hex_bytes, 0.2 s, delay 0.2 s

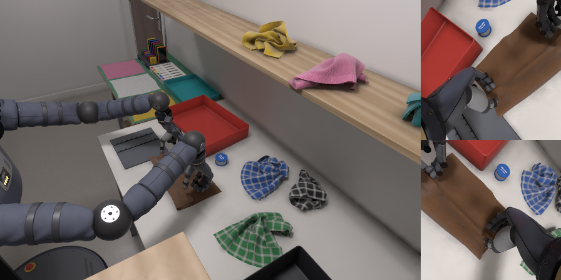R -62 736 666, -40 88 -24, 67 46 59, 23, tips 15 28 124, 21 66 125, 4 66 125, -13 67 122, -27 69 109. L -166 736 849, -41 88 -24, -84 -46 -28, 24, tips 15 -28 124, 24 -66 125, 6 -67 126, -10 -40 66, -22 -39 59. Base. Camera 1588, 1 62 78, 100 -1 0

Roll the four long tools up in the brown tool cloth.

8097D57CF7797E6800C1080080080080080080080080080080080080080080080080F8307D08717E77FEC15800800800800800800800800800800800800800800800800800800
